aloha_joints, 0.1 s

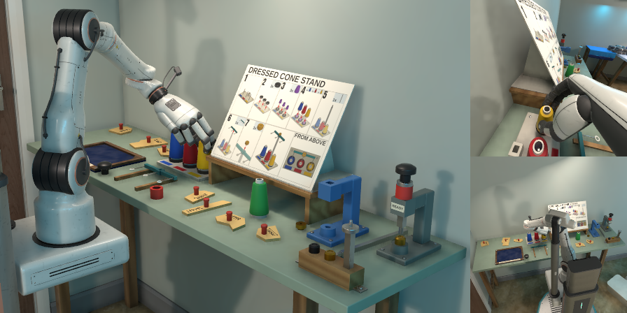R joints -34 14 108 -75 89 133, 594 116 903, 47 -9 -88, -10 -99 5, 33, tips 21 38 176, 34 93 178, 9 93 178, -14 61 79, -31 59 72. Torso joints 376. Base. Camera -618 -1506 1490, 61 74 -30, 77 -64 0
[-0.588, 0.237, 1.888, -1.313, 1.557, 2.324, 0.24, 0.021, 0.038, 0.176, 0.034, 0.093, 0.178, 0.009, 0.093, 0.178, -0.014, 0.061, 0.079, -0.031, 0.059, 0.072, 0.376, 0.000, 0.000, 0.000]

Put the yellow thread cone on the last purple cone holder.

[-0.587, 0.237, 1.887, -1.312, 1.558, 2.321, 0.26, 0.021, 0.038, 0.176, 0.034, 0.095, 0.178, 0.009, 0.094, 0.178, -0.014, 0.062, 0.079, -0.031, 0.059, 0.072, 0.376, 0.000, 0.000, 0.000]
